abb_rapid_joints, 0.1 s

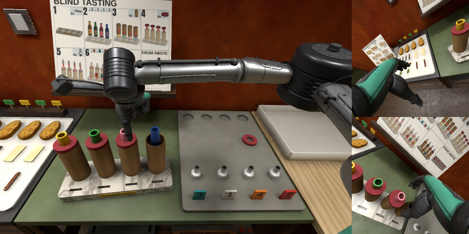R joints 101 35 -91 112 58 -91 92, 498 -59 224, 0 0 -100, 97 -26 0, 72, tips 14 4 124, 24 90 125, 7 90 125, -10 42 59, -21 40 54. L joints 79 99 -66 126 77 -62 32, 431 370 241, 0 0 -100, -100 0 0, 96, tips 15 12 123, 21 -106 124, 4 -106 125, -13 -107 122, -28 -104 102. Torso joints 272. Base. Head -22 33. Camera 125 -32 539, 72 -31 -62, -37 -93 4
T_ROB_R: MoveAbsJ [100.9,34.5,-91.2,112.1,58.0,-91.3,92.1], vmax, fine, tool0;
T_ROB_R: g_MoveTo 71.6;
T_ROB_R: Set_thumb [14.4,3.6,124.4];
T_ROB_R: Set_index [23.8,90.2,125.3];
T_ROB_R: Set_middle [6.7,90.3,125.0];
T_ROB_R: Set_ring [-9.7,42.3,58.9];
T_ROB_R: Set_little [-21.3,39.6,53.8];
T_ROB_L: MoveAbsJ [78.6,98.6,-66.1,126.2,77.5,-62.1,32.4], vmax, fine, tool0;
T_ROB_L: g_MoveTo 96.0;
T_ROB_L: Set_thumb [15.1,12.0,123.1];
T_ROB_L: Set_index [21.1,-105.7,124.2];
T_ROB_L: Set_middle [4.0,-106.2,125.3];
T_ROB_L: Set_ring [-12.5,-106.9,121.5];
T_ROB_L: Set_little [-28.1,-104.4,102.2];
Set_torso [272.3];
Set_base [0.0,0.0,0.0];
Set_head [-21.6,33.2];

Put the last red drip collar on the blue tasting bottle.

T_ROB_R: MoveAbsJ [103.7,43.4,-91.4,116.5,60.5,-89.5,87.9], vmax, fine, tool0;
T_ROB_R: g_MoveTo 74.3;
T_ROB_R: Set_thumb [14.5,1.9,124.4];
T_ROB_R: Set_index [23.7,91.4,125.2];
T_ROB_R: Set_middle [6.6,91.8,125.0];
T_ROB_R: Set_ring [-9.7,39.3,62.9];
T_ROB_R: Set_little [-21.7,39.3,56.1];
T_ROB_L: MoveAbsJ [78.7,98.6,-66.0,126.3,77.5,-62.3,32.4], vmax, fine, tool0;
Set_base [0.1,0.0,0.0];
Set_head [-21.4,33.1];
